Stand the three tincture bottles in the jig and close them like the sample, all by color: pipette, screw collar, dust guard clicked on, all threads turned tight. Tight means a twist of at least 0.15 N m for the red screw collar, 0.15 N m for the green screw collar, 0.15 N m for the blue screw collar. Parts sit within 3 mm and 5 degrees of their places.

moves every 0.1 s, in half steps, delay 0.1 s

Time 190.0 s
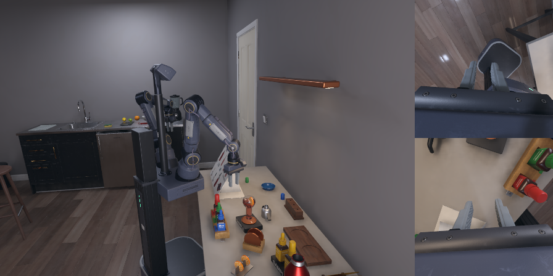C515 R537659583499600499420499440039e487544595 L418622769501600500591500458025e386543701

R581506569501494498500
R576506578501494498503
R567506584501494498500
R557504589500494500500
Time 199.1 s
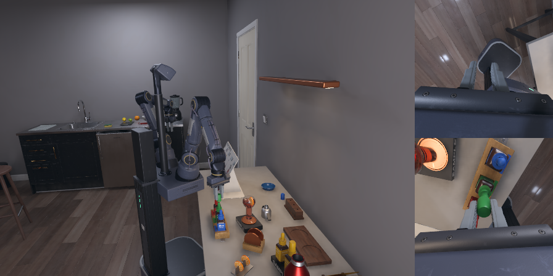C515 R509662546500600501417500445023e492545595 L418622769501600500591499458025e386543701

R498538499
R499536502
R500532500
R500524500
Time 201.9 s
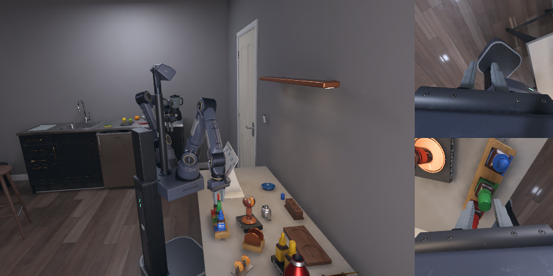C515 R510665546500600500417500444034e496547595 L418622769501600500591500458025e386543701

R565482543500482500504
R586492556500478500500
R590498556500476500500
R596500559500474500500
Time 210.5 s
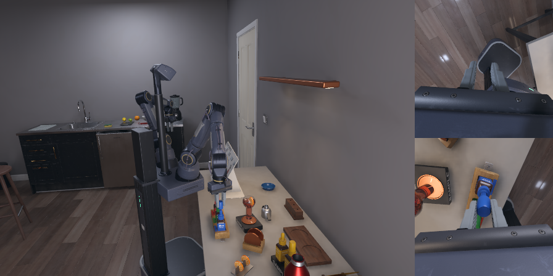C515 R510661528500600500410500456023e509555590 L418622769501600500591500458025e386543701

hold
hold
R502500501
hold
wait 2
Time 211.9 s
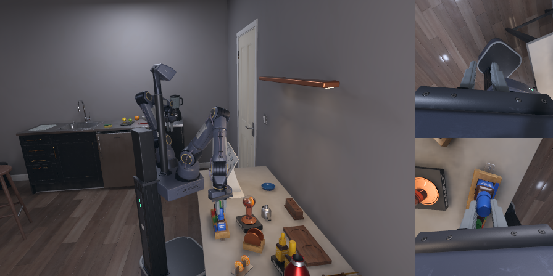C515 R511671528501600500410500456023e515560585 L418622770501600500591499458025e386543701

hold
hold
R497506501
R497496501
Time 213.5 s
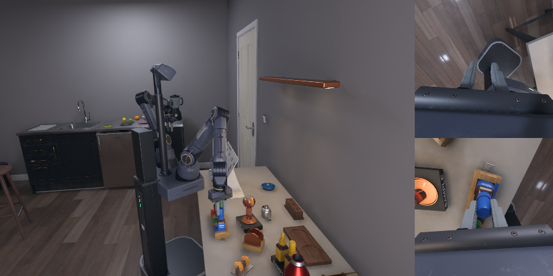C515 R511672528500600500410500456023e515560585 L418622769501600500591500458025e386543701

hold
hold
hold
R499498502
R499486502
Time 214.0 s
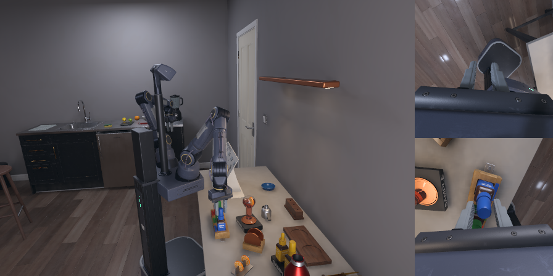C515 R511672528500600500410500456034e515560586 L418622769501600500591500458025e386543701

R497468501500500500513e490486515
R498444504
R496426512500500500526
R487422529
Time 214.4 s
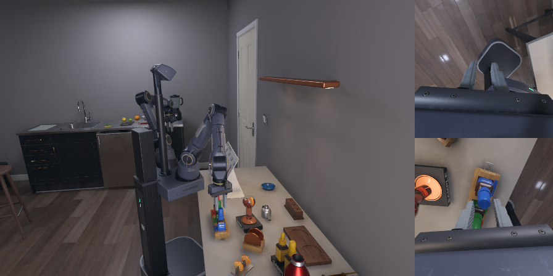C515 R511663529500600500410500456036e511556589 L418622769501600500591500458025e386543701

R478428547
R475444552
R476456546
R483470532
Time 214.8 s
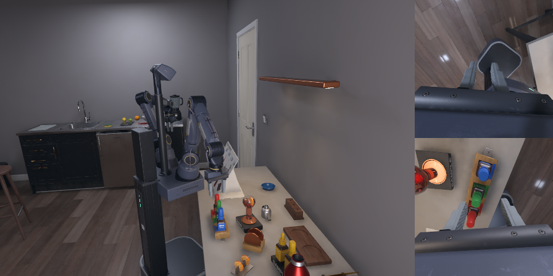C515 R506648539501600500410500456060e476543595 L418622769501600500591500458025e386543701

R490480520
R497492510
R498496504
hold
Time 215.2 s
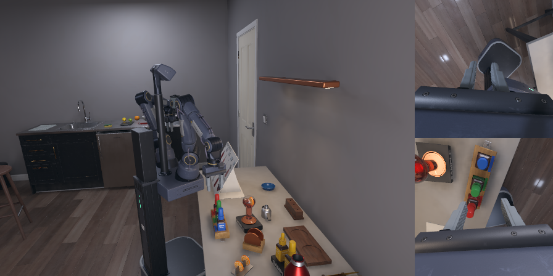C515 R505645542500600500410500456060e469543596 L418622769501600500591500458025e386543701

hold
hold
hold
hold
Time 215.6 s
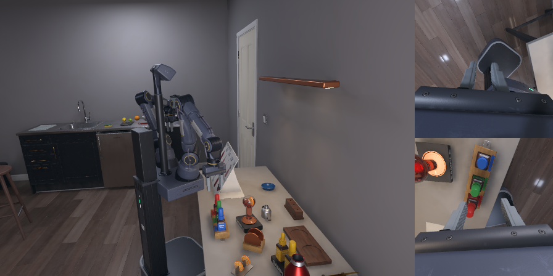C515 R504645542500600500410500456060e469543596 L418622769501600500591500458025e386543701

hold
hold
hold
hold
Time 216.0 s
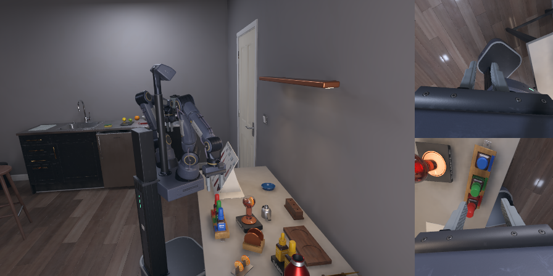C515 R504645542500600500410500456060e469543596 L418622769501600500591500458025e386543701

done
